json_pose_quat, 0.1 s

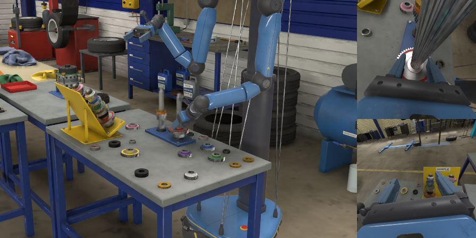R 459 -356 494, 91 28 -31, 30 -95 0, 94. L 383 -65 86, 0 -74 -67, -100 0 0, 54. Base. Camera 1770 1694 815, -59 -75 -30, -79 62 1
{"right": {"position": [0.459, -0.356, 0.494], "rotation": [0.089, -0.801, -0.122, -0.580], "gripper": 0.094}, "left": {"position": [0.383, -0.065, 0.086], "rotation": [0.287, 0.646, -0.645, 0.289], "gripper": 0.054}, "base": [0.000, 0.000, 0.000]}

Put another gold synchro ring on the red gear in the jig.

{"left": {"position": [0.383, -0.059, 0.092], "rotation": [0.288, 0.646, -0.645, 0.289], "gripper": 0.071}}
